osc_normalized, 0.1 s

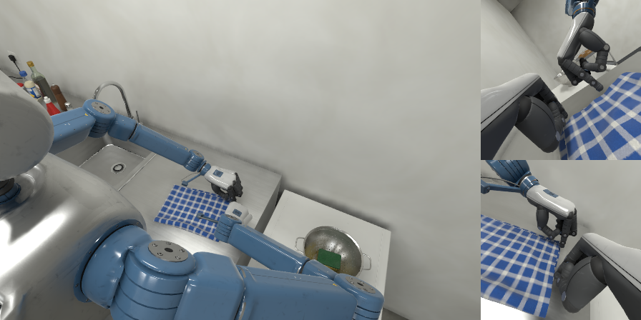R 535 -140 93, 3 22 -98, 100 0 3, 0, tips 30 62 114, 25 67 176, 9 62 106, -14 57 94, -31 55 85. L 657 -111 90, -1 -50 -87, -1 87 -50, 0, tips 30 -63 114, 24 -68 177, 9 -62 105, -15 -58 94, -31 -55 85. Camera -10 -437 1149, 63 29 -72, 45 -89 3

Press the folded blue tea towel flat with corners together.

[0.027, 0.019, 0.000, 0.000, 0.000, 0.000, 1.00, 0.000, 0.000, 0.000, 0.000, 0.000, 0.000, 0.000, 0.000, 0.000, 0.000, 0.000, 0.000, 0.000, 0.000, 0.000, 0.002, 0.002, -0.019, 0.000, 0.000, 0.000, 0.99, 0.000, 0.000, 0.000, 0.000, 0.000, 0.000, 0.000, 0.000, 0.000, 0.000, 0.000, 0.000, 0.000, 0.000, 0.000]
